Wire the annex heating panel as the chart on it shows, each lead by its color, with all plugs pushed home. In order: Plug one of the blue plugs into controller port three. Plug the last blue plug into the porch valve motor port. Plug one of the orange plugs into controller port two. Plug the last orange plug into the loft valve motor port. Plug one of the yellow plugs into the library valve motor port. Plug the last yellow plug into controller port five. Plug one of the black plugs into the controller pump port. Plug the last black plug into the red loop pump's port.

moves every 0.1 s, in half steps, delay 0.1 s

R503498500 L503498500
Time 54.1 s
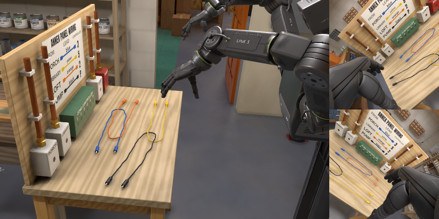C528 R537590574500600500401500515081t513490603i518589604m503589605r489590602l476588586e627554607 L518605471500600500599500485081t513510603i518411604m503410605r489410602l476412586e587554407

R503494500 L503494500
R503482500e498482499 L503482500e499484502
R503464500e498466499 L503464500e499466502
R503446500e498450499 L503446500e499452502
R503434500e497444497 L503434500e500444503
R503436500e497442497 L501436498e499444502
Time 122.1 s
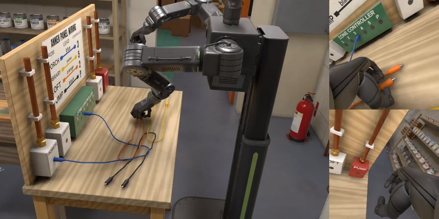C528 R472623640493599490419500558013t514522590i514557592m505536562r492533556l482533550e556575677 L482683565497599512597500523013t514479590i514443591m505463563r491467555l482468550e482594512

hold
hold
hold
Lt500497500i500502501
Lt500495500i500504500
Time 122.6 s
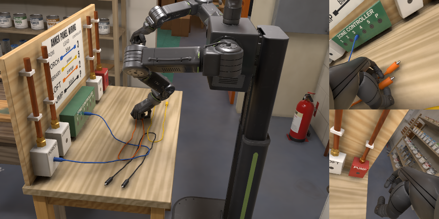C528 R472623640493599490419500559013t514522590i514557592m505536562r492533556l482533550e556575677 L482684565497599512597500523012t514478590i514443591m505463563r491467555l482468550e482594512

Li500505500
Li500505500
Li500505500
Lt500499500i500505500
Lt500498500i500505500
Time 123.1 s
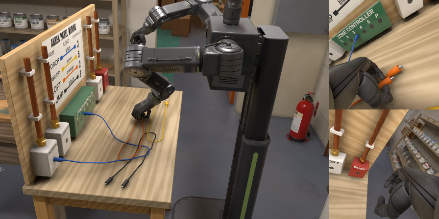C528 R472623640493599490419500558013t514522590i514557592m505536562r492533556l482533550e556575677 L482684565497599512597500523005t514474591i515450592m505463563r491467555l482468550e482594512

Lt501500500i500501500
Lt501497498i501504498m500500498r500499499l500499499
Lt501495498i501505498m500500497r500500497l501500498
Li501505498l501500498
Lm500500497r500500498l501500498
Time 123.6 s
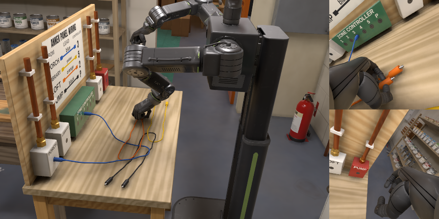C528 R472623640493599490419500559013t514522590i514557592m505536562r492533556l482533550e556575677 L482684565497599512597500523003t515473590i515451592m505463560r492466553l482467548e482594512

Lr500500498l500500498
Lm500500497r500500498l500500498
Lr500500498
hold
Lm500500498r500499498l500499499
Lt500494497i501507497
L501494498t501488494i502512493r500499499
L503484497t503481489i504518488m500499499r500499499l500499499
